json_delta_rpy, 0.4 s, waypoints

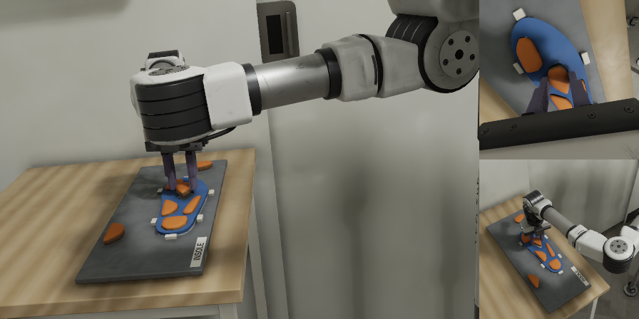R 724 10 46, 1 0 -100, -94 -33 -1, 31. Base. Camera -34 846 471, 56 -76 -33, -82 -56 -11

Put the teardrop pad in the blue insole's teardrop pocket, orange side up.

{"arm": {"position": {"x": 0.2, "y": -1.3, "z": -10.5}, "grip": 0.19}, "base": {"forward": -0.5, "left": 0.0, "turn_left": 0.0}}
